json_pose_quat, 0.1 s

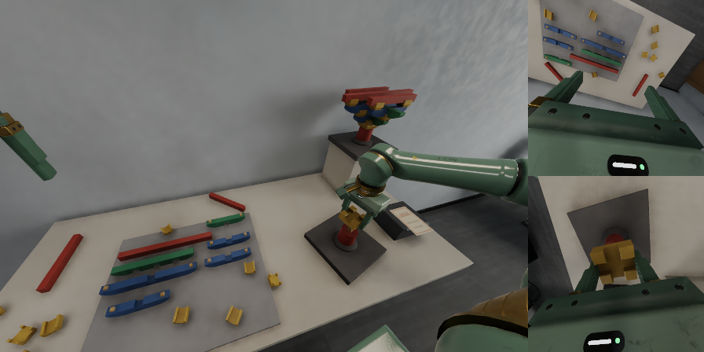R 360 -431 154, 0 0 -100, 99 15 0, 58. L 470 249 440, 0 0 -100, 0 100 0, 110. Base. Head -23 38. Camera 141 -34 599, 73 -31 -62, -39 -92 0
{"right": {"position": [0.360, -0.431, 0.154], "rotation": [0.000, 0.653, 0.757, -0.001], "gripper": 0.058}, "left": {"position": [0.470, 0.249, 0.440], "rotation": [0.001, 0.001, -1.000, 0.001], "gripper": 0.110}, "base": [0.000, 0.000, 0.000], "head": [-0.400, 0.662]}

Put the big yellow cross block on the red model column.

{"right": {"position": [0.355, -0.465, 0.146], "rotation": [0.006, 0.647, 0.763, -0.004], "gripper": 0.047}, "left": {"position": [0.471, 0.249, 0.440]}}
